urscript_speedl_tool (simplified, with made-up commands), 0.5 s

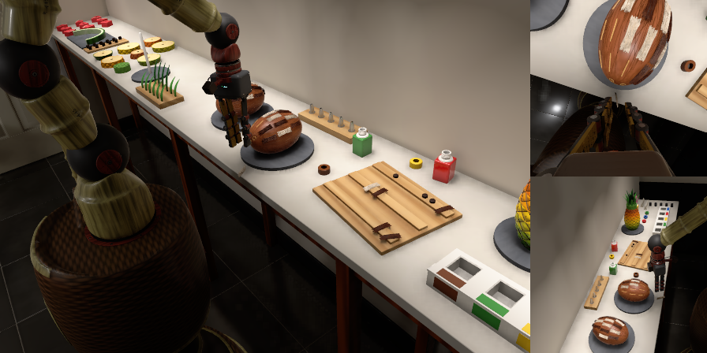R -124 558 1029, 3 100 -9, 86 -7 -51, 26. Base. Camera 1510, -6 55 83, 99 11 0

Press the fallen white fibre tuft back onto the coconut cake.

speedl(in_tool([-0.022, -0.005, 0.090, 0.12, 0.13, -0.15]), a=5)
rq_move(205)
set_base([0.000, 0.000, 0.000])
